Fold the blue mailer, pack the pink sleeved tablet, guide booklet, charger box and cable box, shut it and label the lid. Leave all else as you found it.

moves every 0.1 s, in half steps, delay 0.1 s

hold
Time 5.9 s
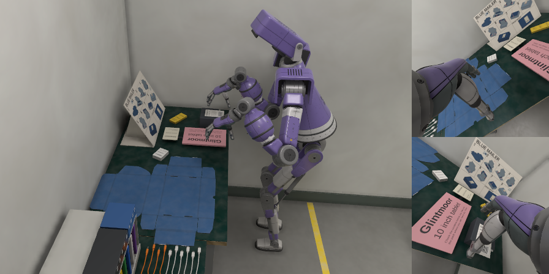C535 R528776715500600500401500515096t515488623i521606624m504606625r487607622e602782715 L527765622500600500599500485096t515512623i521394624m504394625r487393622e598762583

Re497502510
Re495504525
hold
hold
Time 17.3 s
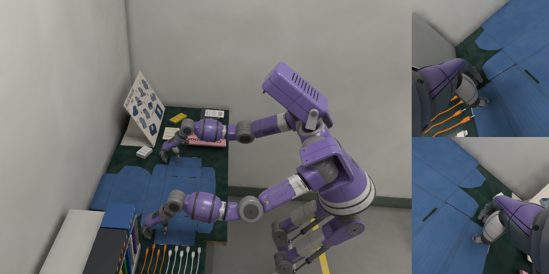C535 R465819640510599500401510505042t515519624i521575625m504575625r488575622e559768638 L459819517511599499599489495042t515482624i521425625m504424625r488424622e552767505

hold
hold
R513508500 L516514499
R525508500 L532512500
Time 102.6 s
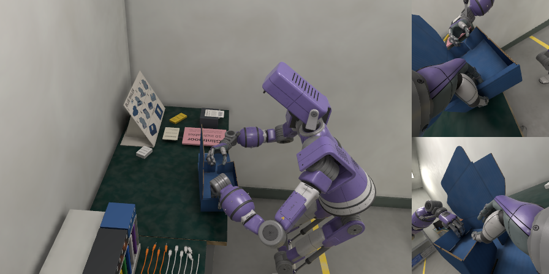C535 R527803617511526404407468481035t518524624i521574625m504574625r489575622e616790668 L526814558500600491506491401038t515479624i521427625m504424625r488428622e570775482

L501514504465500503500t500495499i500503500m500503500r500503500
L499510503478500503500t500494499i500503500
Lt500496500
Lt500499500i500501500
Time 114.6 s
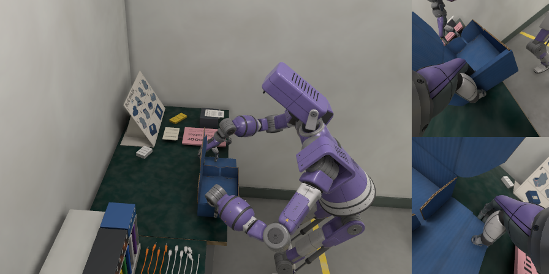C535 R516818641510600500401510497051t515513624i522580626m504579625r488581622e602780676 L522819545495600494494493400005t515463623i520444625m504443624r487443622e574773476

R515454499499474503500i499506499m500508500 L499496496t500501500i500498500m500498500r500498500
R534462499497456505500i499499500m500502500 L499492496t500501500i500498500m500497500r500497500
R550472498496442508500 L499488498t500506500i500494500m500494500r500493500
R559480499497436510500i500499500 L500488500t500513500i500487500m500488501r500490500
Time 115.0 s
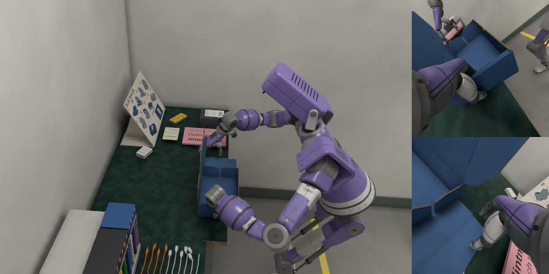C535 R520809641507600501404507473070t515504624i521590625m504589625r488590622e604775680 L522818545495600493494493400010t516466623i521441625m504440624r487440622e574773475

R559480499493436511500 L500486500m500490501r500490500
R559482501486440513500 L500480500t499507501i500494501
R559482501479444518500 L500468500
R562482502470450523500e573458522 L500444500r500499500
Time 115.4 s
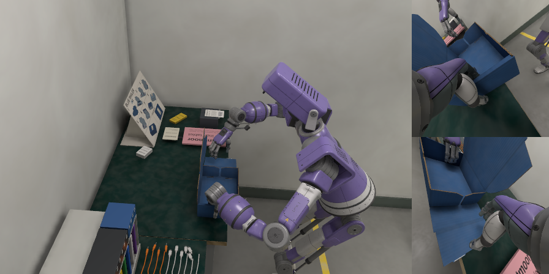C535 R533805641497600496426495433070t515504624i521589625m504589625r488590622e616763690 L522814545495600493494493400034t515478624i521429625m504429625r487429622e573772475

R561484505462454524500e570496502 L500426506500498500500
R559486507460454524500e564536483 L501434534504488499500
R559490507460456526500 L501460565507476496500e475500525
R565514516456468527500 L500490589510466492500i500499500e477516539
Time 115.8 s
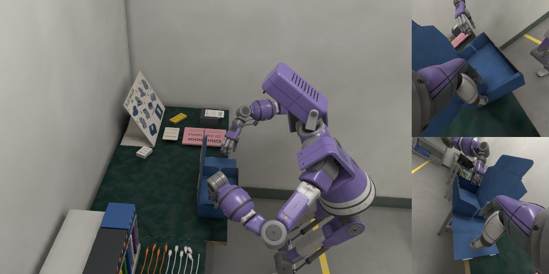C535 R545801640486594468455465418070t515504624i521589625m504589625r488590622e630761691 L522801549495600495500495400033t515478625i521430626m504429625r487429622e570768475

R571544529454484526500 L502516592510464492500
R577580541453500522500 L503558571507476496500
R582604550450510521500 L502586544
R581616551450516521500 L502586518
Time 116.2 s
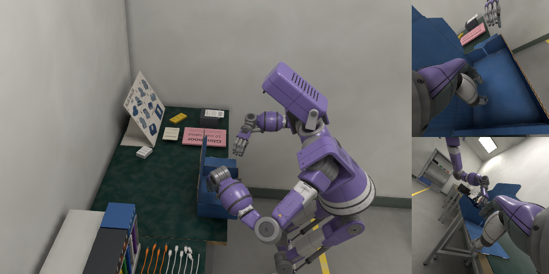C535 R559811646473574438472433431070t515504624i521589625m504589625r488590622e643777679 L522807566500600500520499402034t515478625i521429626m504429625r487429622e567774484

R572612543456516519500 L499564504
R544606525470510512500 L500546500
R518598511485506505500 L500536500
R498574501 L501524497
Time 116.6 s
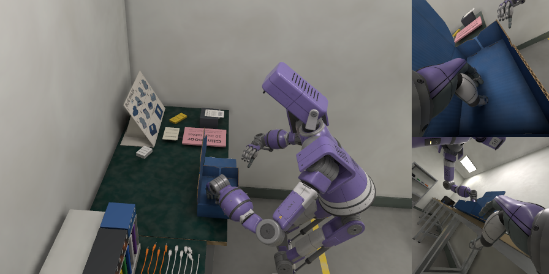C535 R571833653458550425477414455070t515504624i521589625m504589625r488590622e642790665 L522819567500600500519500402034t515478625i521430626m504429625r487429622e570779486

R495548497499500498500e457506504 Li500499500
R495524497e478498510 Lt500498500
Re494498506
hold
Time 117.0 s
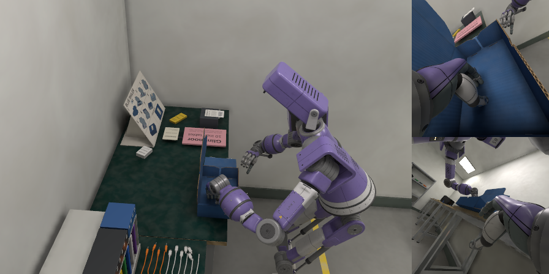C535 R570841653458549424476413457070t515504624i521589625m504589625r488590622e633793664 L522819567499600500519500402034t515479624i521430625m504429625r487429622e570779486

Lt500497500
hold
Li500499500
R496502501
Li500498500
Lt500497500
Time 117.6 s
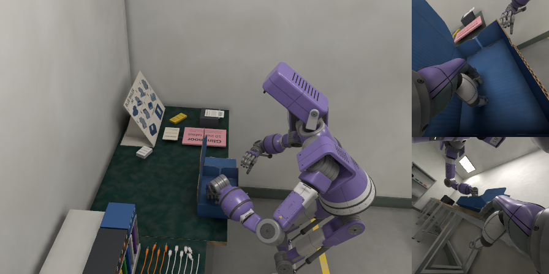C535 R570841653458550424476413456070t515504624i521589625m504589625r488590622e633793665 L522819567500600500519500402034t515478624i521429625m504429625r487429622e570779486

hold
Lt500494499i500501500m500501500
Lt501490499i500504500m500502500
R493500498 Lt501486497i500506499m500504499
R483500493
R471500484 Lt501488498
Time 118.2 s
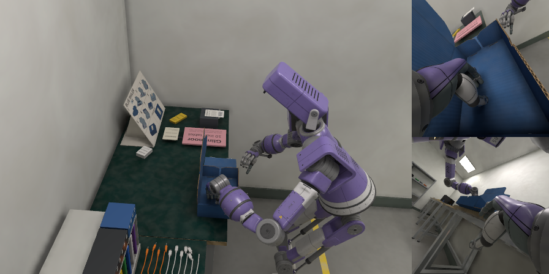C535 R569841653458550424476413456070t515504624i521589625m504589625r488590622e632793665 L522819567499600500520500402030t515476624i521429625m504432624r487429622e570779486

R460500476 Lt500497500i500504500m500499500
R458490474 Lt500504501i500501501m500498501
R462468481 Lt500505502i500500501m500498501
R474446492 Lt499507502i500499501m500498501
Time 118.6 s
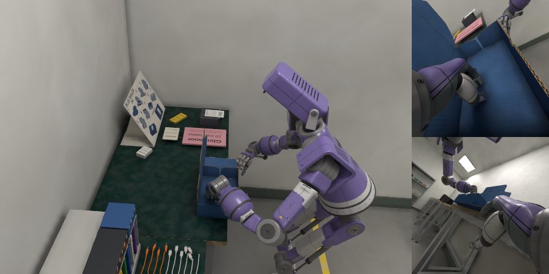C535 R561840648458550424476413456070t515504624i521589625m504589625r488590622e630794663 L522819568499600502519502402020t516467622i521432624m504432624r487429622e571779486

R486430496
R487422498500498500500e537482521 Lt499508502i500498501
R481422494500492500500e517480526
R470422487498484501500e492482526 Lt499509502
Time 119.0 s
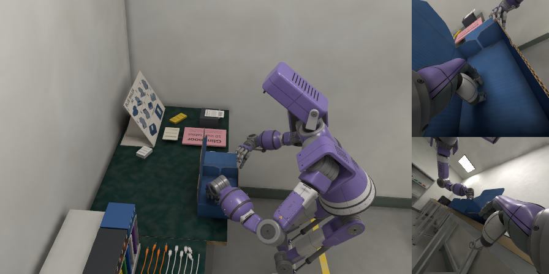C535 R558825648459551424476414455070t515504624i521589625m505588625r488590622e637792665 L522819568499600502519502402020t516467622i521432624m504432625r487429622e571780486

R461428477498480501500
R456436470498478501500
R452440465500476500500m499502500
R448444458500474500500
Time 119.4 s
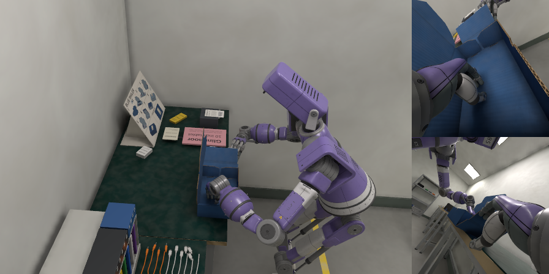C535 R551810642471550418483413453069t515504624i521589625m504588625r488590622e632789670 L522819568499600501520502402021t516468623i521432625m504431625r487429622e571780486

R444454453500474500500
R445460449500474500500m500502500
R445468443500474500500m501500500
R453476436498480501500
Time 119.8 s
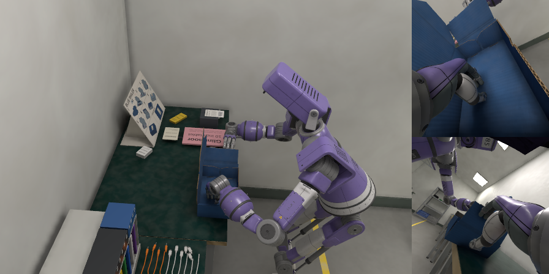C535 R540800632487550414493413450069t515504624i521587625m504589625r488590622e616789670 L522819568499600501519502402021t516468623i521432624m504431625r487429622e571780486

R462486424496488499500i499504500m500502500e453508474
R471494426496496499500i499506500m499504500 L504524494i500495501
R481496445i499507500
R488500466i499508500m499504501
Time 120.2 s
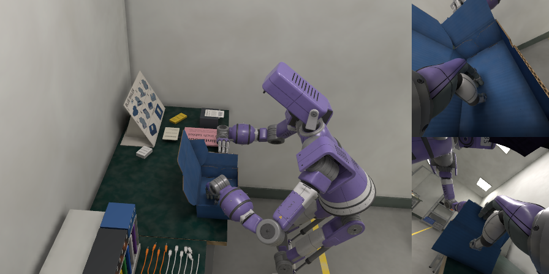C535 R534797619495547412498412453068t515504624i521585625m504588625r488590622e605790666 L522819568499600501520501402023t515470623i521433624m504431625r487429622e570779486

R495502485i499508500
hold
Ri499510499
R497504491i499510499m499503500
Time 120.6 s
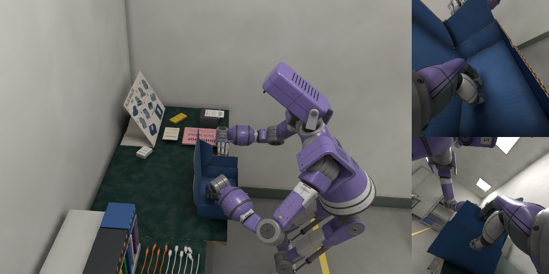C535 R533797617494547412498412453068t515504624i521586626m504589625r488590622e604791664 L522819568499600500520500402023t514471623i521434624m504431625r487429622e570779486

Ri499510499
Ri499510499
Ri500510499m500503500
hold
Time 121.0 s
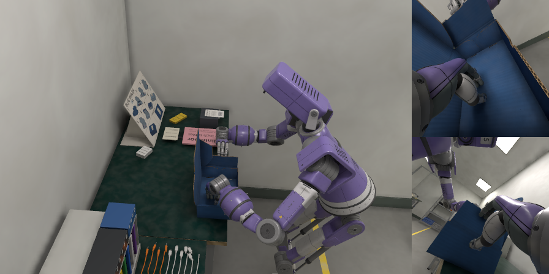C535 R533797617494547412498412453070t515504624i521588626m503590625r488590622e604791664 L522819568499600500519500402023t514471623i521434624m504431625r487429622e570779486

hold
Rm500501501
hold
Rm500500501
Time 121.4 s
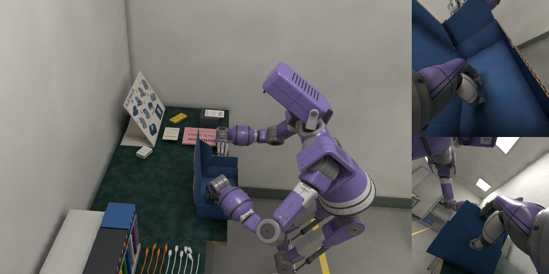C535 R533797617494547412497412453071t515504624i521590626m504591625r488590622e604791664 L522819568499600500519500402023t514471623i521434624m504431625r487429622e570779486

hold
R496506487506502498500m501500500
R489508479514502497500i500506499
R481512468527502497500i500505499m500499500
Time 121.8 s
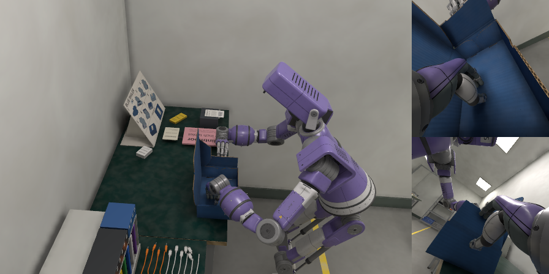C535 R532797616494548413497412452072t515504624i521592625m505591626r488590622e604791664 L522819568499600500519500402023t514471623i521434624m504431625r487429622e570779486

R473516458537500498500
R474516460537500496500i500497500
R476514468528502497500i500494501
R485510480518502498500i500494501m499500500
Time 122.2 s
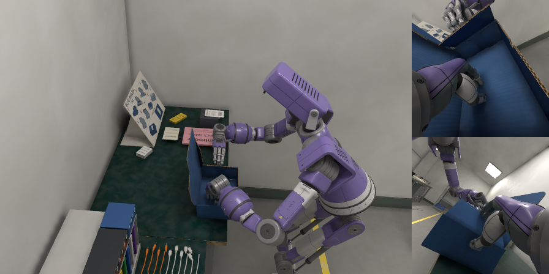C535 R528800609495566425496425434073t515504624i521594625m505589625r488590622e600788665 L522819568499600500519501402023t514470623i521433624m504431625r487429622e570779486

Rm499499500
hold
Ri500499500m499499501
Rt500501500i500500499
R497512492525500498500t500507500i500495500m500494500r500494500
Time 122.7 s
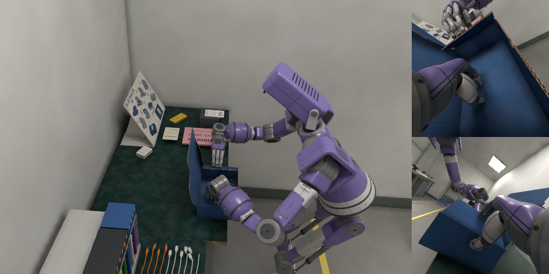C535 R527800608495570429495429430070t515504624i521590625m504589625r488590622e598788665 L522819568499600500519501402023t514470623i521433624m504431625r487429622e570779486

R497526480562500496500t500512500i500489500m500488500r500489500
R497530478575500496500t500512500i500487500r500488500
R497528486562502496500t500501500i500498500m500492500r500496500
R497524492545502495500t500506500i500501500m500502499
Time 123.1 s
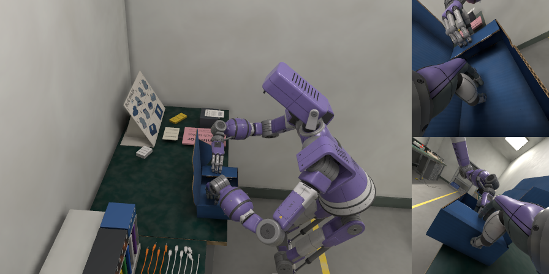C535 R527804606497587451495451413058t515510624i521582625m504584626r488582622e595782669 L522819568499600500519500402023t514470623i521433624m504431625r487429622e570779486

R496520495537500496500i500502500
R497518497531500498500
R497518499527500497500t500506500i500495500m500496500r500497500
R498516501523500499500m500496500r500496500
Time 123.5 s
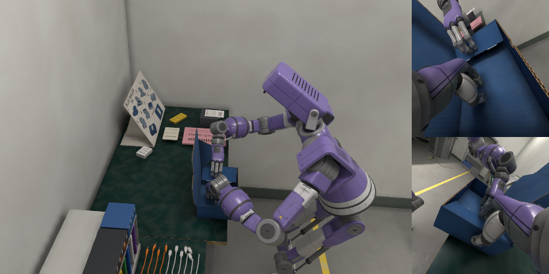C535 R527809606499599484493484402053t515515624i521581625m504584625r488580622e590779670 L522819568499600500519501402023t514470623i521433624m504431625r487429622e570779486

R499516503520500497500t500505499i500495500m500496500r500496500
R499514503518500498500t500506499i500495500m500497500r500496500
R499512503516500499500m500497500
R500514500521498499500t500504500i500496500m500497500r500497500
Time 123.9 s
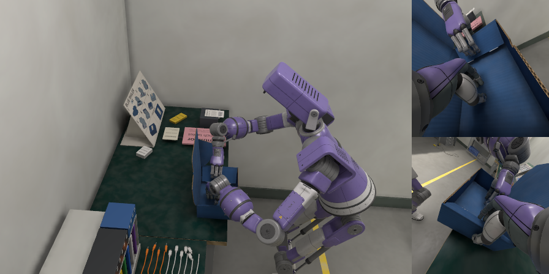C535 R527812607500600498492498400044t515519624i521577625m504580625r488576622e586777669 L522819568499600500519501402023t514470623i521433624m504431625r487429622e570779486

R500516500530500501500t500504500i500496500r500497500
R499516498535500503500t500504500i500496500m500498500r500497500
R501516496537500504500t500504500i500496500m500497500r500497500
R499512498528500503500t500504500m500497500
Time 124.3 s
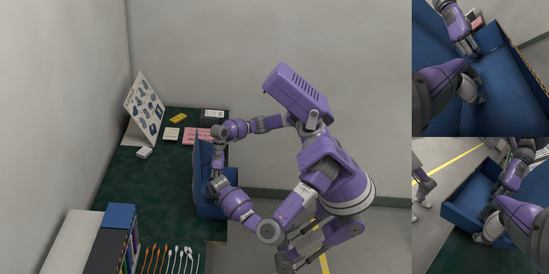C535 R527814608499598519492519402037t515523624i521573625m504576625r488572622e582776667 L522819568499600500519501402023t514470623i521433624m504431625r487429622e570779486

R497506499513500502500t501505499i500496499m500497500r500498500
Rt501506499r500498500
Rt500503500i500498500r500498500
R499502498t500501500i500499500
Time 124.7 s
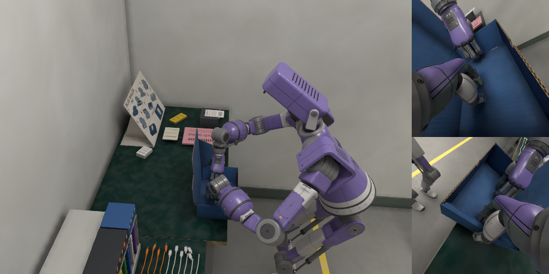C535 R527816608497595531492531405032t515525624i521570625m504573625r488569622e580776665 L522819568499600500519500402023t514470623i521433624m504431625r487429622e570779486

R500502500t501510498i499494499m500498500
R499502503t501512498i499493499m500497500
R499502504t501513497i500492498m500496499r500498500
R498502507t501513497i500491498m500496499r500497499
R499502509t501514497i500489498m500495499r500496499
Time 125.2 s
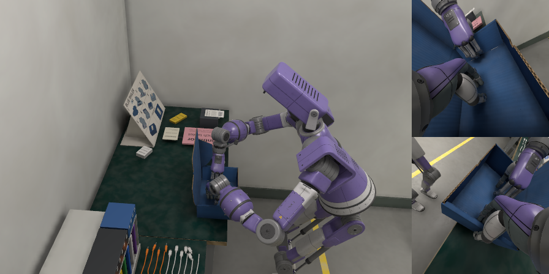C535 R527815609497595530492530405028t515527624i521570625m504571625r488568622e580776665 L522819568499600500519501402023t515470623i521433624m504431625r487429622e570779486

R499502509
R499502509t501514496i499488497m500494498r500496499
R499502511500500500500t502514496i499486497m500493498
R499502511496500499500t502515496m500492498r500495499
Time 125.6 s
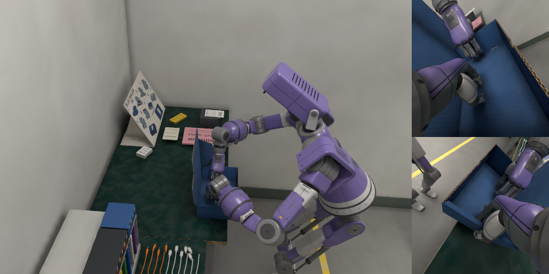C535 R527815609497595530492530405025t515530623i521570625m504571625r487568622e581775666 L522819567499600501519501402023t515470623i521433624m504430625r487429622e570779486

R498502511494500500500t502515496i500485496
R498502511492502501500t502516495i500483495m501491498r501495498
R498504511490502501500t502516495i500483495r501494498
R499506511487500500500t502516495i499483495m500492498e517496518
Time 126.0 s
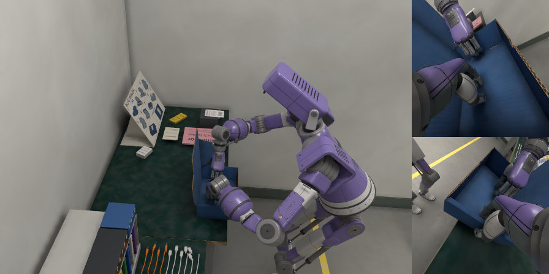C535 R527816610497597525492525403018t515534623i521567625m504568625r487566621e583776668 L522819567499600500519501402023t515470623i521433624m504431625r487429622e570779486

R498508507485500501500t502516494i499483494m500492497
R498508507485500501500t502517494i499483495r500496499
R499508504485500501500t502517494i499484495m500493498
R499506503490498501500t502517493i499485495r500497500
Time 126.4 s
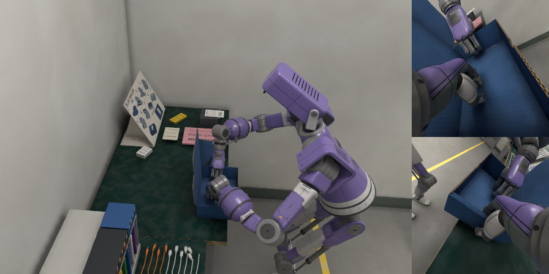C535 R527817611496599514492514401007t515539622i521560624m504562623r488561620e586775670 L522819567499600500519501402023t515470623i521433624m504431625r487429622e570779486

Rt502519492i499485494m500494498r500497500
Rt502521491i500484494r500499500
Rr500498500
Rt503523490i500483493m500494498
R498506501497500499500t503525489i498482492m500493498 L505514496t501507501m500498500r500499500
